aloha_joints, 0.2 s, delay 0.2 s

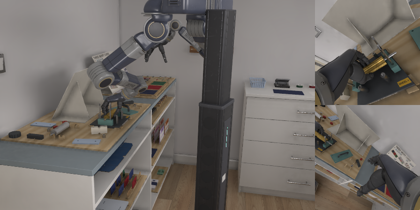R joints 88 51 -65 124 66 -91 -2, 387 -301 299, 0 0 -100, 94 34 0, 96, tips 15 -12 123, 21 106 124, 4 106 125, -13 107 122, -28 104 102. L joints 30 49 -123 96 -8 -89 115, 434 84 59, 25 7 -97, -92 -28 -26, 26, tips 15 -26 124, 22 -66 125, 4 -67 125, -12 -66 121, -28 -64 110. Torso joints 739. Base. Camera -606 1368 569, 49 -83 -27, -86 -51 1
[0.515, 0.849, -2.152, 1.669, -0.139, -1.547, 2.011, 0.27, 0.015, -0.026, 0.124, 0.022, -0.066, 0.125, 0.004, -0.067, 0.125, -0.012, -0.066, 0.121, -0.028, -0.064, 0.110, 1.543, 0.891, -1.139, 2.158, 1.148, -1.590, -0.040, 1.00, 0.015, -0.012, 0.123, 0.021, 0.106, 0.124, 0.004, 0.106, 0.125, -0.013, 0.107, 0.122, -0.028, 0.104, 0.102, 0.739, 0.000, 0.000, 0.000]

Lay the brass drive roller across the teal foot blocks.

[0.513, 0.846, -2.150, 1.664, -0.140, -1.544, 2.011, 0.30, 0.015, -0.024, 0.124, 0.022, -0.068, 0.125, 0.004, -0.069, 0.125, -0.012, -0.068, 0.121, -0.028, -0.066, 0.110, 1.544, 0.890, -1.139, 2.158, 1.148, -1.590, -0.041, 1.00, 0.015, -0.012, 0.123, 0.021, 0.106, 0.124, 0.004, 0.106, 0.125, -0.013, 0.107, 0.122, -0.028, 0.104, 0.102, 0.739, 0.000, 0.000, 0.000]
